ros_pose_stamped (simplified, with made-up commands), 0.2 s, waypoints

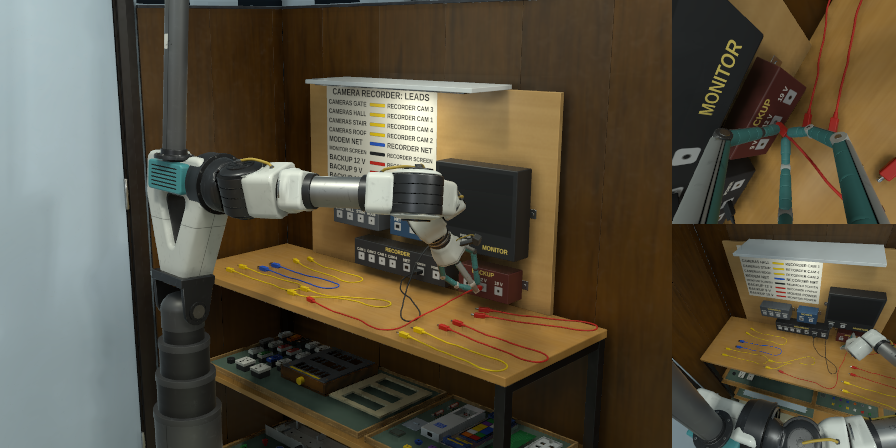R 655 -354 66, 69 1 -72, -72 -1 -69, 11, tips 0 -14 200, 7 8 199, -8 8 199. Base. Camera -1025 -1635 717, 66 71 -23, 73 -68 -1
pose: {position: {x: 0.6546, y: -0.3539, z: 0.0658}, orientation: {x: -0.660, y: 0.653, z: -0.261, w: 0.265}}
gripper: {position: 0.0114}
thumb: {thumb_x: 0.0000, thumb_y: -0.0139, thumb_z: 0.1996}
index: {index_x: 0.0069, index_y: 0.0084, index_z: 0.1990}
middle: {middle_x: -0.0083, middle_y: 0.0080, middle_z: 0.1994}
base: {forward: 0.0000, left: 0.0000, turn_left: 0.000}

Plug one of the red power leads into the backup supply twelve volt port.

pose: {position: {x: 0.6729, y: -0.3549, z: 0.0711}, orientation: {x: -0.652, y: 0.653, z: -0.274, w: 0.271}}
gripper: {position: 0.0005}
thumb: {thumb_x: 0.0000, thumb_y: -0.0132, thumb_z: 0.1996}
index: {index_x: -0.0001, index_y: 0.0003, index_z: 0.1960}
middle: {middle_x: -0.0003, middle_y: 0.0020, middle_z: 0.1964}
base: {forward: -0.0001, left: 0.0000, turn_left: 0.000}
